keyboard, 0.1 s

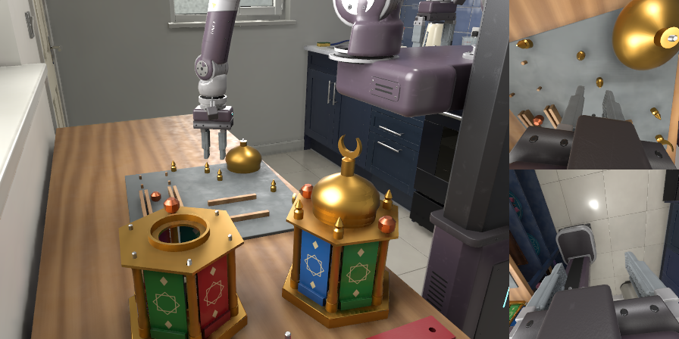R 506 136 1223, 0 100 0, 92 0 39, 94. L -105 381 1012, -1 100 -1, 99 0 -11, 31. Base. Camera 464, 0 39 92, 100 0 0

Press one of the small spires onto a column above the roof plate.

L> a9 f5 w12
